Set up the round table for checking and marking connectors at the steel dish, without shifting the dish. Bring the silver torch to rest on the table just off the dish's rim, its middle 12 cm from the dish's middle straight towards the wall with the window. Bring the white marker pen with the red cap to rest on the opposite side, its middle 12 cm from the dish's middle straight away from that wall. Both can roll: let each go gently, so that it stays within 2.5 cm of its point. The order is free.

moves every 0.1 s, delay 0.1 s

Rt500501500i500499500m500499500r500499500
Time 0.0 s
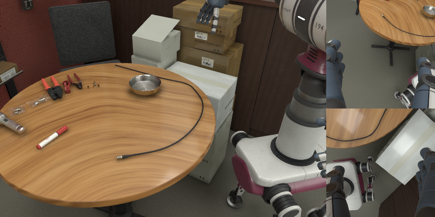C536 R552611566476597490480505598126t500425645i523574647m500574647r477574647e596489538 L592607366421552533537498593126t500576645i523426647m500426647r477426647e713595366

R495500496500499501500t500509500i500491500m500491500r500491500e498501497
R487499489500496503500t500512500i500488500m500488500r500488500e496502493
R476499480500493506500t500511499i500489499m500489499r500489499e492504486
R466499472499491508500t500508499i500490499m500490499r500490499e487507479
R460499467499490510500t500507500i500489500m500489500r500489500e484511473
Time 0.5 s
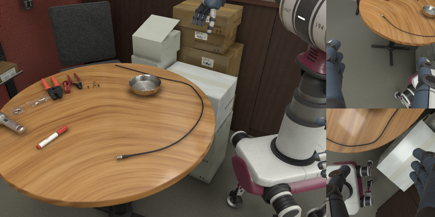C536 R545611559471595488473503596105t500437645i523560647m500560647r477560647e594490534 L592607366421552533537498593126t500576645i523426647m500426647r477426647e713595366

R458499466499489511500t500506500i500488500m500488500r500488500e485510478
R458499465499488511500t500506500i500488500m500488500r500488500e488507491
R457499465499488511500t500507499i500488500m500488500r500488500e489505501
R456499465499488511500t500508499i500488500m500488500r500488500e488506502
R456498465498488511500t500509500i500488500m500488500r500488500e485509500
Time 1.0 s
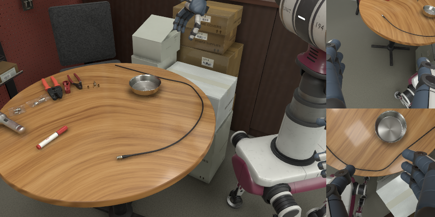C536 R520610539457588479451497587076t500447645i523541647m500541647r477541647e585495525 L592607366421552533537498593126t500576645i523426647m500426647r477426647e713595367

R457498465498488511500t500510500i500488500m500488500r500488500e484510498
R457498465499489512500t500511500i500488500m500488500r500488500e482512496
R456498465499489512500t500511500i500488500m500488500r500488500e481514494
R456499465499488511500t500512500i500495500m500495500r500495500e479516496
R457499465499488511500t500512500i500495500m500495500r500495500e479517500
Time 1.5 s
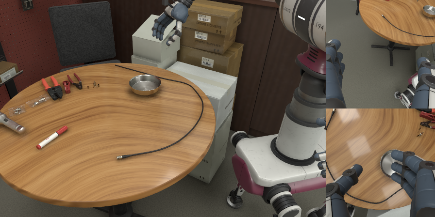C536 R499610521447579468437488576047t500460645i523525647m500525647r477525647e577500523 L592607366421552533537498593126t500576645i523426647m500426647r477426647e713595367

R456498465498488511500t500512500e478518499
R456498465498488511500t500512500
R456499465499488511500t500504499i500497499m500497499r500497499
R456499466499489512500t500512496i500492498m500492498r500492498
R456499466499489512500t500503499i500499500m500499500r500499500
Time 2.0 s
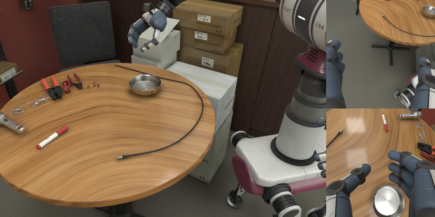C536 R476609502442568454424476561029t500474645i523520646m500520646r477520646e566511521 L592607366421552533537498593126t500576645i523426647m500426647r477426647e713595367

R456499466499488511500t500511497i500496499m500496499r500496499
R456499465499488511500t500499502i500504501m500504501r500504501e477534496
R456498466498489511500i500503501m500503501r500503501e476539495
R456499465499489511500
R456499467499489511500
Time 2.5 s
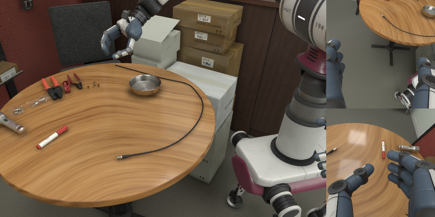C536 R453608483442555441419462545024t500478645i523520646m500520646r477520646e554528518 L592607366421552533537498593126t500576645i523426647m500426647r477426647e713595367

R458499469499489511500
R465499475499491509500
R475499481499494507500
R486499490499497504500
R494499497499499502500
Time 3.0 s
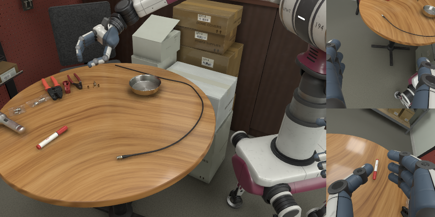C536 R436608469445546431419451532025t500478645i523520647m500520647r477520647e544555519 L592607366421552533537498593126t500576645i523426647m500426647r477426647e713595367

hold
hold
R500500500
R500501500
R500504500 L500499500
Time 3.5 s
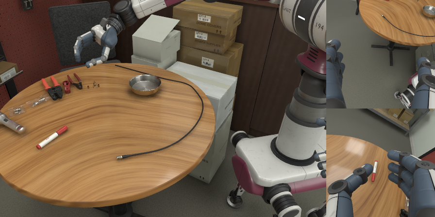C536 R435608469444545430419450532025t500478645i523520647m500520647r477520647e543558519 L592607366421552533537498593126t500576645i523426647m500426647r477426647e713595366

R500507500e498500502 Le499504500
R499509500e496499504 Le498507500
R499511500e496500504
R499511500e495501504 L500498500e497510501
R501513501e494502505 Le497512501
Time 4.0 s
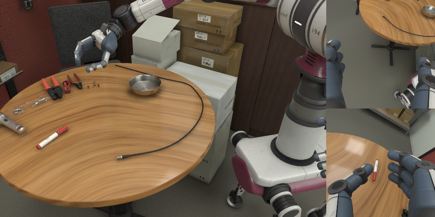C536 R435612469444545430419450532025t500478645i523520647m500520647r477520647e541559520 L592607366421552533537498593126t500576645i523426647m500426647r477426647e712597366

R500518501500500499500e493503506 Le496513501
R499519499e492503507 Le495513501
R499521500e490504508 Le495515502
R499519500e490503510 Le494516502
R500522500e489505511 Le493517502
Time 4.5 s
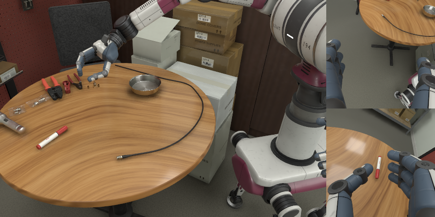C536 R435623469444546431419451532025t500478645i523520647m500520647r477520647e537561524 L592607366421552532537498593126t500576645i523426647m500426647r477426647e710603367

R500522500501500499500e489507513 Le492518502
R500522500e488509515 L500499500e493516502
R500522500e487511516 Le492516502
R500525500e486513517 Le491517502
R499523500e487513519 Le491517502
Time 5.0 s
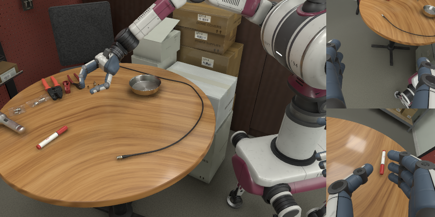C536 R435636469445547431419451532025t500478645i523520647m500520647r477520647e531565531 L592607366421552532537498593126t500576645i523426647m500426647r477426647e706612368

R501520500e487515520 Le491516502
R501519500e487517521 Le491515502
R500520500e487519522 Le490515502
R500519500e488520523 L499501500e490515502
R501515500e489521524 Le490514502
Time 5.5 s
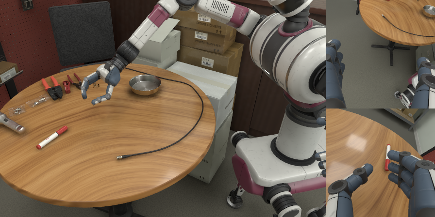C536 R435647469445547431419451532025t500478645i523520647m500520647r477520647e523574542 L592607366421552532537498593126t500576645i523426647m500426647r477426647e701620369

R501513500e490522523 L500500500e491512501
R501512500e492523521 Le492510500
R500510500499500501500e493521518 Le494508500
R501509500e495516512 L500501500e495506500
R501509500e496508504 Le496505500
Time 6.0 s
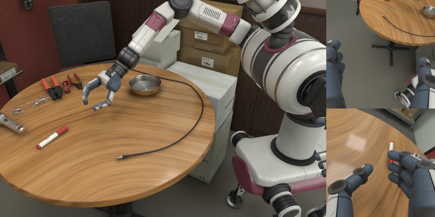C536 R435653469444546431419451533025t500478645i523520647m500520647r477520647e519585554 L592607367421552532537498593126t500576645i523426647m500426647r477426647e696626370

R501506500e498501499
R501504500500499500500e499496493 L500501499
R500501500e500494492
R500499499500500501500
hold
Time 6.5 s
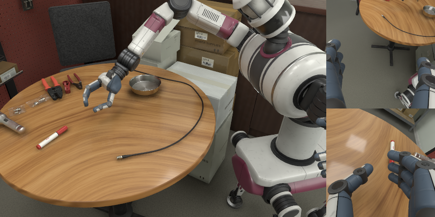C536 R435655469444545430419450532025t500478645i523520647m500520647r477520647e518585553 L592607366421552533537498593126t500576645i523426647m500426647r477426647e695628370

hold
R500502501
hold
R496502499
R487504497
R477507496
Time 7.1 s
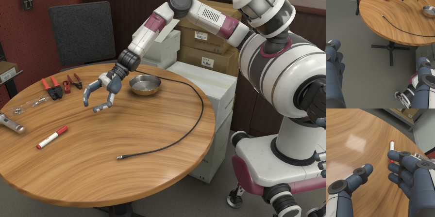C536 R434655468444545431420450532025t500478645i523520647m500520647r477520647e517587552 L592607366421552533537498593126t500576645i523426647m500426647r477426647e695628370

R468509496
R464509493
R463508493
R468508494
R477506495
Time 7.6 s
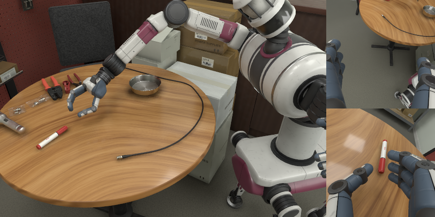C536 R418659466445546430419450532025t500478645i523520647m500520647r477520647e513592535 L592607366421552533537498593126t500576645i523426647m500426647r477426647e695628370

R486503497500501500500
hold
hold
hold
R500501499
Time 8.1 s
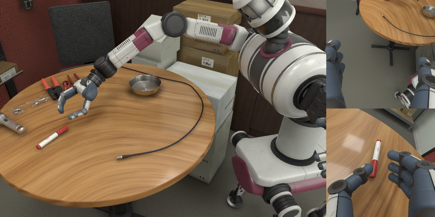C536 R412660464444546431419450532025t500478645i523520647m500520647r477520647e511598528 L592607366421552533537498593126t500576645i523426647m500426647r477426647e695628370

R499503499
R497509496499499500500
R494516493
R493521491499499501500
R492522492
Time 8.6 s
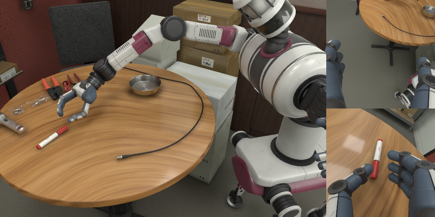C536 R410665462445545430419450532025t500478645i523520647m500520647r477520647e510606525 L592607366421552533537498593126t500576645i523426647m500426647r477426647e695628370

R494519494
R497515496
R499508499
hold
hold
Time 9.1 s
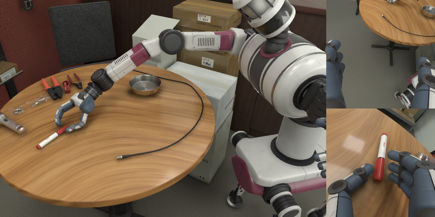C536 R408672460445544429419450532025t500478645i523520647m500520647r477520647e509614522 L592607366421552533537498593126t500576645i523426647m500426647r477426647e695628370

hold
R500502500
R500503500
R500504500
R500503500
R500503500t500501500
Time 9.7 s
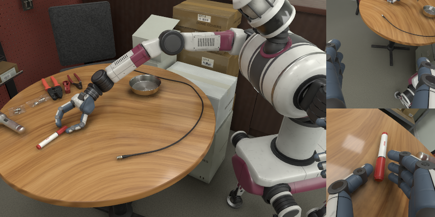C536 R408674460445544429419450532025t500478645i523520647m500520647r477520647e509614522 L592607366421552533537498593126t500576645i523426647m500426647r477426647e695628370

R500504500
R500500500
Rt500499500
Rt500498500
hold
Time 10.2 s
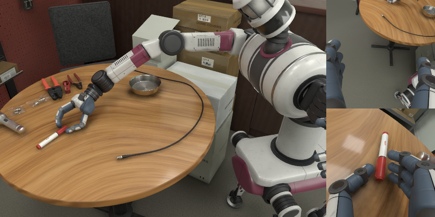C536 R408674460445544429419450532024t500479645i523520647m500520647r477520647e509614522 L592607366421552533537498593126t500576645i523426647m500426647r477426647e695628370

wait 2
Rt500503500i500496500m500496500r500496500
Rt500504500i500495500m500495500r500495500
Rt500504500i500495500m500495500r500495500
Rt500504500i500495500m500495500r500495500
Rt500504500i500495500m500495500r500495500
Rt500504500i500495500m500495500r500495500
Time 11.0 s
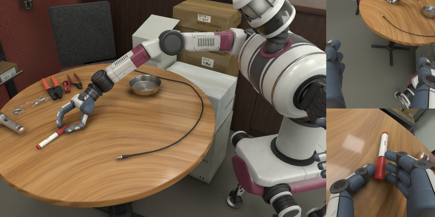C536 R408674460445544429419450532015t500482645i523515647m500515647r477515647e509614522 L592607366421552533537498593126t500576645i523426647m500426647r477426647e695628370

Rt500504500i500496500m500496500r500496500
Rt500499500i500499500m500499500r500499500
Rt500509496i500496498m500496498r500494497
Rt500518491i500491496m500491496r500489495
Rt500522489i500489495m500489495r500487495
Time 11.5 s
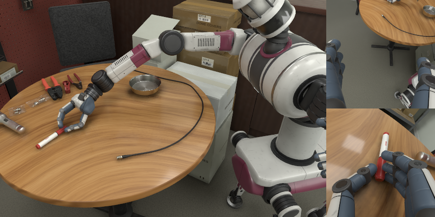C536 R408674460445544429419450532007t500485644i523510646m500510646r477511647e509614522 L592607366421552533537498593126t500576645i523426647m500426647r477426647e695628370

Rt500516492i500494497m500491496r500489495
Rt500508496i500499500m500495498r500491496
Rr500490496
Rt500509496i500500501m500495498
Rt500511495i500499500m500494498r500489496
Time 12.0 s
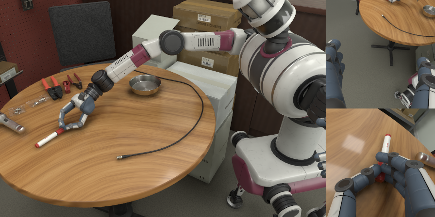C536 R408673460445544429420450532000t500492642i523502643m500507645r477511646e509614522 L592607366421552533537498593126t500576645i523426647m500426647r477426647e695628370

R498501500500501500500t500510496
R497502499500503500500
R497502498500504500500t500508496
R497502499500504500500t500507497i500501501m500495499r500490497
R497502499500504500500t500506497i500502501m500496499r500491497
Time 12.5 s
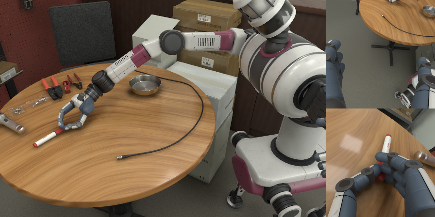C536 R407673460442544432421450535000t500493642i523501643m500506645r477511647e509614522 L592607366421552533537498593126t500576645i523426647m500426647r477426647e695628370

R497502499500504500500t500505498
R497502498500504499500t500504498i500502501m500497499r500493497
R496502498500504500500t500503499i500502501m500498499r500493498
R496502498500504500500t500502499i500502501r500494498
R497502499500504500500
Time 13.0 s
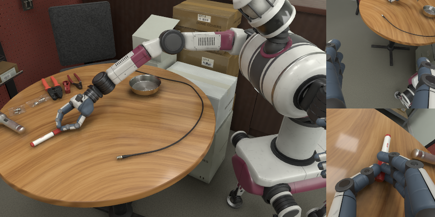C536 R406673459437544436424450541000t500492643i523504645m500507646r477511647e509613521 L592607366421552533537498593126t500576645i523426647m500426647r477426647e695628370

R497502498500504500500t500502499m500499499
R497502498500504500500
R497502498500504500500
R497502499500504500500
R497502499500504500500t500504499m500498500
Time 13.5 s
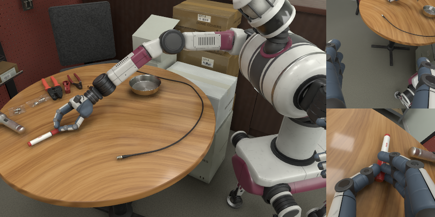C536 R404673458433544440427450546000t500491643i523504645m500507645r477511647e510614521 L592607366421552533537498593126t500576645i523426647m500426647r477426647e695628370

R497502498500504500500
R496502498500504500500
R497502498500504500500
R497502499500504500500t500503499
R497502499500504499500t500501500i500501501r500495499
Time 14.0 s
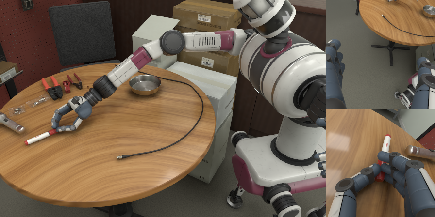C536 R402673458428544446430450552000t500492643i523504645m500507646r477511647e510615520 L592607366421552533537498593126t500576645i523426647m500426647r477426647e695628370

R496502499501504499500m500499500
R496502498501504500500t500501500i500502501r500496499
R496502498500504500500t500499500
R497502499500504500500m500500499r500497499e499510503
R497503498500504500500t500499500i500501500m500501500e499513507
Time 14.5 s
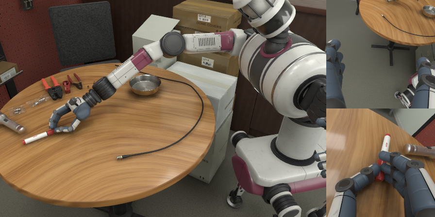C536 R401673457425544451434450556000t500490644i523506646m500507646r477511647e510616518 L592607366421552533537498593126t500576645i523426647m500426647r477426647e695628370

R496502499500504500500t500498501e499515507
R496502499500504500500t500500501m500499500r500497499e499513503
R496501500500504500500t500502500i500499500r500496499
R496501499500504500500
R496501499500504500500
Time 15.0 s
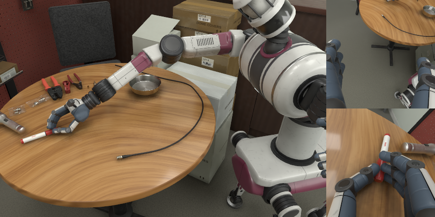C536 R399673457421544457438450561000t500490644i523506646m500507646r477510647e510622520 L592607366421552533537498593126t500576645i523426647m500426647r477426647e695628370

R497501499500504500500t500501500
R497502499500504501500t500499500i500501500m500499500
R497502498500504500500r500497499
R497501498500504500500
R497501498500504500500
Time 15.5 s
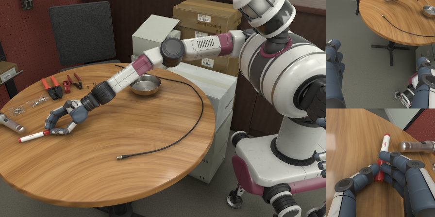C536 R398673456419544462443450565001t500489644i523507646m500507646r477510647e510623517 L592607366421552533537498593126t500576645i523426647m500426647r477426647e695628370

R497501499500504500500
R497501499500504500500m500501500r500498499
R497502498500503500500
hold
Rm500499500r500497499
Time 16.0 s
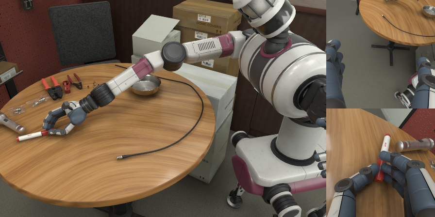C536 R396673456416544467447450568001t500489644i523507646m500508646r477510647e511625513 L592607366421552533537498593126t500576645i523426647m500426647r477426647e695628370

R499501500t500501500
Ri500499500
hold
R500501500500501500500
R498501503500502500500i500501500
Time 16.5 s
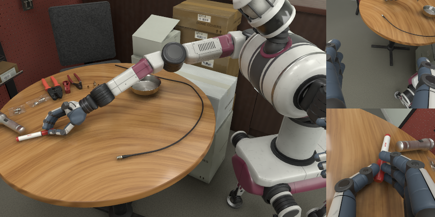C536 R396673456416544468447450569001t500489644i523506646m500508647r477510647e511626512 L592607366421552533537498593126t500576645i523426647m500426647r477426647e695628370

R496501505500504500500t500499500
R496501506500504500500
R497501506500504500500r500498499
R499502506500504500500
R501502506500504500500t500502500i500499500r500497499
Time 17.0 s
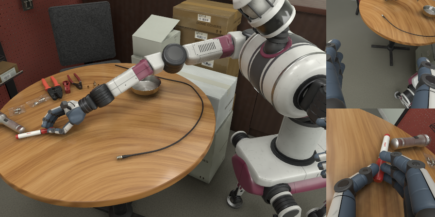C536 R395673458414544473452450572001t500488644i523507646m500507647r477509647e512627510 L592607366421552533537498593126t500576645i523426647m500426647r477426647e695628370

R502502506500504500500m500499499
R503501506500504500500t500503499
R504501506501504500500t500502500
R504501506501504500500t500501500
R504501505500504500500m500500501r500497499
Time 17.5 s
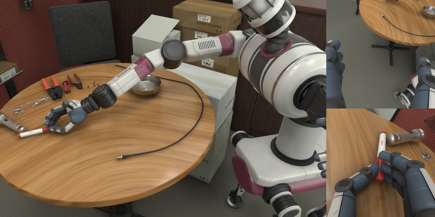C536 R396673461412544480458450575000t500489645i523506646m500507646r477510647e511623514 L592607366421552533537498593126t500576645i523426647m500426647r477426647e695628370

R504501505500504499500m500501501
Rt500500499i500501500
R501501502t500499500
hold
Rr500497499
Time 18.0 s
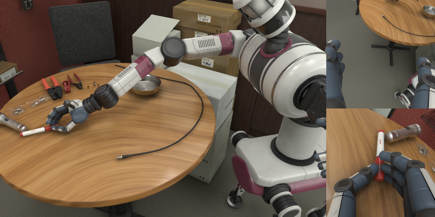C536 R398673462412544483460450577002t500488644i523507646m500507647r477510648e511621515 L592607366421552533537498593126t500576645i523426647m500426647r477426647e695628370

hold
hold
hold
hold
R500501500
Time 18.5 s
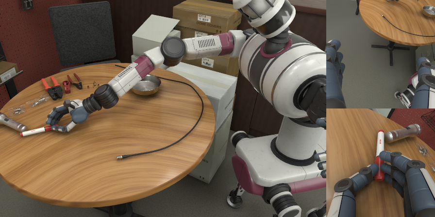C536 R398673462412544483460450577002t500488644i523507646m500508647r477510648e511621515 L592607366421552533537498593126t500576645i523426647m500426647r477426647e695628370

R499501497500502500500
R498501494500504500500
R497501492500504500500
R497501491500504500500
R498501492500505501500t500501500
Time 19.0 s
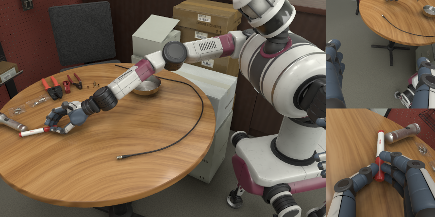C536 R396673460411544488464450579002t500488645i523507646m500508647r477510648e513625508 L592607366421552533537498593126t500576645i523426647m500426647r477426647e695628370

R499501494500506500500
R500501497500506500500
R502501499500506500500
R503501500500506500500
R504501500500506500500
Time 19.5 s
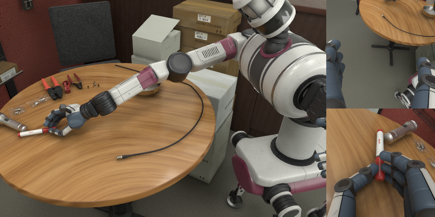C536 R397674458410544496472450582002t500488645i523507646m500508647r477511648e516631499 L592607366421552533537498593126t500576645i523426647m500426647r477426647e695628370

R504501502500506500500
R504501503500506500500
hold
R501501502500502500500
R502501504500504500500
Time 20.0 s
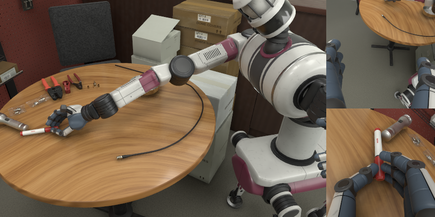C536 R398674459410544504479450584002t500488645i523507646m500508647r477511648e518632496 L592607366421552533537498593126t500576645i523426647m500426647r477426647e695628370

R503501504500504500500
hold
R500501501500501500500
hold
hold
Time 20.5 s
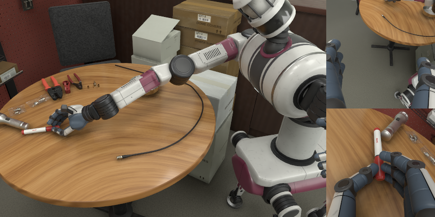C536 R399674460411544508483450585003t500488645i523507646m500508647r477511648e518632495 L592607366421552533537498593126t500576645i523426647m500426647r477426647e695628369

hold
hold
hold
hold
hold
R498499502501497500500
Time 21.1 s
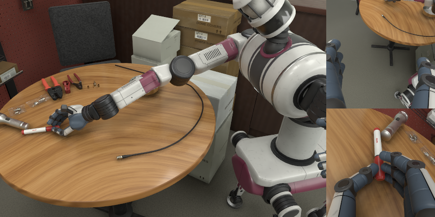C536 R399674460411544508483450585003t500488645i523507646m500508647r477511648e519632495 L592607366421552533537498593126t500576645i523426647m500426647r477426647e695628370

R499500506501495500500
R499500510500494500500
R500500510500494499500
R499500510500495499500
R499500510500496500500
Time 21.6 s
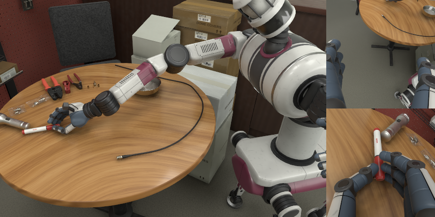C536 R399673464410544500475449583003t500488645i523507646m500508647r477511648e512622508 L592607366421552533537498593126t500576645i523426647m500426647r477426647e695628370

R499500509500497500500
R500500509500497500500
R500501509500497500500
R499501510500498499500
R499500510500498499500
